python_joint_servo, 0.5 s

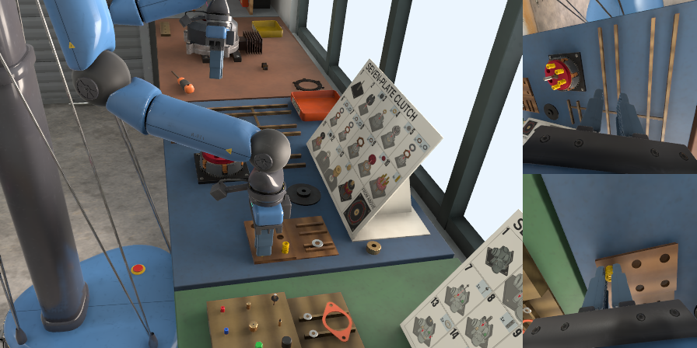R joints 23 4 78 0 -82 -25, 419 -362 30, 0 0 -100, -3 100 0, 12. L joints 7 -10 114 20 -109 -13, 354 176 163, -7 -34 -94, 19 92 -34, 24. Torso joints 832. Base. Camera 295 -1065 697, 13 81 -57, 99 -13 4
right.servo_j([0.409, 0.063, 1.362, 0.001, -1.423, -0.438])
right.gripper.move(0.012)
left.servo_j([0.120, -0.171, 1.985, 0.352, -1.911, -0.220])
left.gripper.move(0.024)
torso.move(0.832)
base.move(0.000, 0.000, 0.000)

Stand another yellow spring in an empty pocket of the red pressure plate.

right.servo_j([0.259, -0.056, 1.615, 0.001, -1.558, -0.289])
right.gripper.move(0.000)
